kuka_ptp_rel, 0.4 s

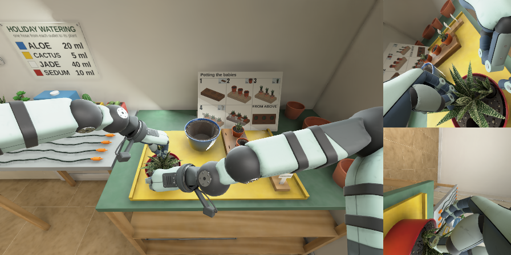R joints 122 28 72 133 27 21 -101, 402 67 127, 64 19 -75, -19 98 9, 35, tips 13 15 104, 20 63 105, 5 63 105, -8 34 56. L joints 140 32 44 107 22 -27 -73, 486 80 140, 5 3 -100, -33 94 1, 0, tips 14 -42 103, 21 -44 105, 5 -33 102, -8 -36 47. Torso joints 627. Base. Camera 139 -4 550, 76 -4 -64, -6 -100 0

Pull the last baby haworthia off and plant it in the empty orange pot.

R: PTP_REL {A1 -4.69, A2 -0.82, A3 -2.67, A4 -5.85, A5 -3.92, A6 -1.22, A7 -6.92}
R: GRIP(35.7)
